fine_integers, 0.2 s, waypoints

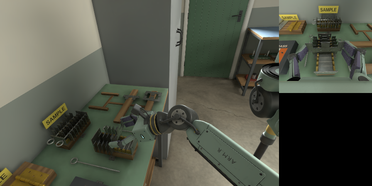R 727 158 950, 89 -4 -46, -4 -100 0, 99. Base. Camera 517 494 1356, 28 -80 -54, -96 -28 -9
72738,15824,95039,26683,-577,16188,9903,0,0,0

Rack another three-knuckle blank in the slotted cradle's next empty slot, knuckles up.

72722,16009,92496,26364,-862,16469,8734,1,-51,2
